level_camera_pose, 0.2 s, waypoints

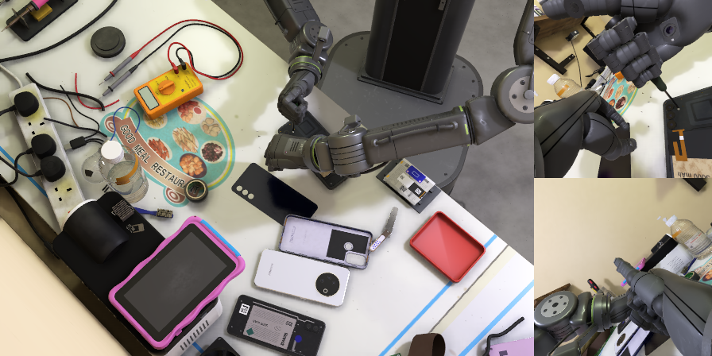R 41 1249 634, 45 -10 -89, -89 -15 -44, 0, tips 59 78 67, 20 36 49, 5 35 43, -10 34 39, -24 31 41. L -14 1342 605, -19 98 7, 92 20 -33, 6, tips 12 -26 105, 13 -53 105, 6 -37 62, -8 -34 55, -18 -33 50. Base. Camera 1380, -3 92 39, 100 3 0
R510812408545490411411485456000t500500500i500500500m500500500r500500500l500500500 L496835401481598507592520467006t500500500i500500500m500500500r500500500l500500500 B500500500

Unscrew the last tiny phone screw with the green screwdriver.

R511813409555490417416485447000t495503500i500502497m500503501r499502499l500501499 L496835401481598507592521467007t500501500
